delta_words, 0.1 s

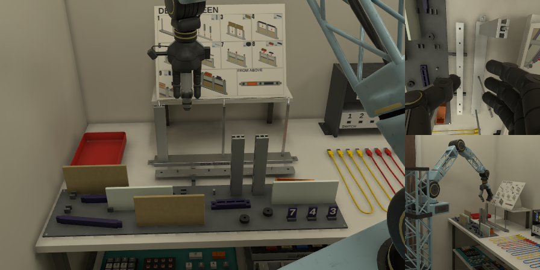R -50 496 1039, -1 100 9, -3 -10 100, 39, tips 0 -32 176, 30 29 178, 0 30 178, -30 29 178. Base. Camera 761, -1 52 86, 100 1 0

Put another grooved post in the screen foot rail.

R right 45 near 30 tipaway 0 open 1t500501499i500500500m500501500r500500500 B500500500
